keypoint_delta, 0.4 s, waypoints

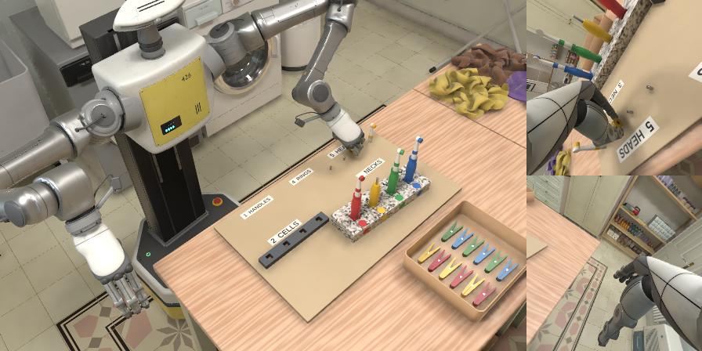R -321 827 491, 0 100 0, 57 0 -82, 104, tips 9 -10 133, 25 112 135, 7 113 135, -11 113 131. L 214 1040 1062, 30 91 30, -62 -6 78, 6, tips 16 -34 134, 17 -67 136, 7 -47 72, -11 -44 63. Base. Camera 1076, -4 73 68, 100 6 0

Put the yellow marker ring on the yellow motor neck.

R500500500500500500500500500 L517446488473513477468511490t500496499i500504499m500500500r500500501 B500500500
